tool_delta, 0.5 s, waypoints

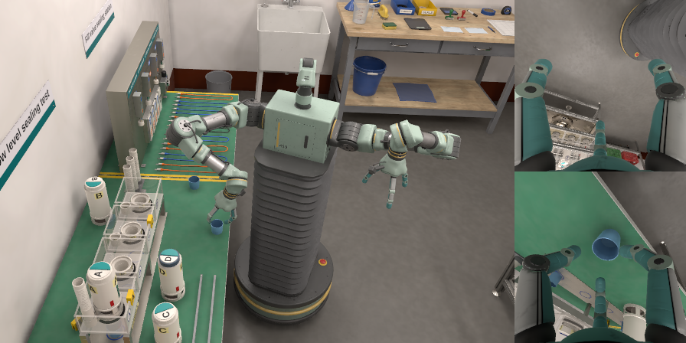R -103 1361 1373, -33 94 9, 23 17 -96, 65, tips 0 -40 147, 35 20 147, -35 20 147. L 507 1058 1232, 0 100 0, -81 0 58, 142, tips 0 82 147, 71 -41 147, -71 -41 147. Base. Camera 1447, 3 63 78, 100 -5 0

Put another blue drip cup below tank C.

R516508546t500500500i500500500m500500500 L500500500 B500500500
